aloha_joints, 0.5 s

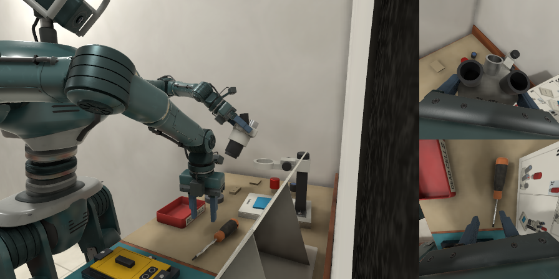R joints 90 -3 -118 82 -84 58 -7, 407 86 93, -1 8 -100, 100 0 -1, 45. L joints 71 92 -76 131 45 -58 80, 456 401 282, 73 15 -67, 37 -91 20, 96. Torso joints 491. Base. Camera 635 -503 418, -33 93 -18, 94 33 -2
[1.235, 1.611, -1.332, 2.279, 0.777, -1.014, 1.394, 0.87, 1.578, -0.056, -2.055, 1.426, -1.468, 1.016, -0.116, 0.41, 0.491, 0.000, 0.000, 0.000]

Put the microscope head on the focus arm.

[1.203, 1.474, -1.320, 2.161, 0.435, -0.940, 1.351, 0.78, 1.579, -0.054, -2.055, 1.430, -1.470, 1.014, -0.114, 0.41, 0.492, 0.000, 0.000, 0.000]
